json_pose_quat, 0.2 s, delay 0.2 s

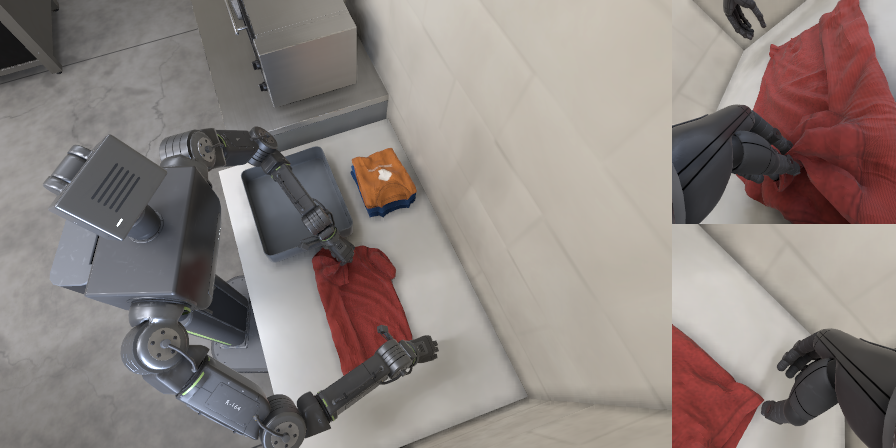R 620 -182 84, 1 0 -100, 95 32 0, 37, tips 13 15 105, 18 64 105, 3 64 105, -10 64 102, -23 66 92. L 407 93 40, -1 0 -100, -78 63 1, 0, tips 13 -32 106, 20 -44 106, 1 -43 108, -10 -39 103, -23 -40 92. Base. Camera 443 -279 1208, -4 40 -92, 100 -1 -5
{"right": {"position": [0.620, -0.182, 0.084], "rotation": [0.004, 0.585, 0.811, 0.000], "gripper": 0.037, "thumb": [0.013, 0.015, 0.105], "index": [0.018, 0.064, 0.105], "middle": [0.003, 0.064, 0.105], "ring": [-0.010, 0.064, 0.102], "little": [-0.023, 0.066, 0.092]}, "left": {"position": [0.407, 0.093, 0.040], "rotation": [0.002, 0.431, -0.902, -0.002], "gripper": 0.000, "thumb": [0.013, -0.032, 0.106], "index": [0.020, -0.044, 0.106], "middle": [0.001, -0.043, 0.108], "ring": [-0.010, -0.039, 0.103], "little": [-0.023, -0.040, 0.092]}, "base": [0.000, 0.000, 0.000]}

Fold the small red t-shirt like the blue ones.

{"right": {"position": [0.620, -0.183, 0.084], "middle": [0.003, 0.065, 0.105], "ring": [-0.010, 0.065, 0.102]}, "left": {"position": [0.425, 0.097, 0.038], "rotation": [0.001, 0.424, -0.905, -0.002], "thumb": [0.016, -0.063, 0.093], "index": [0.016, -0.028, 0.100], "middle": [0.004, -0.032, 0.101], "ring": [-0.010, -0.038, 0.102], "little": [-0.024, -0.040, 0.092]}}
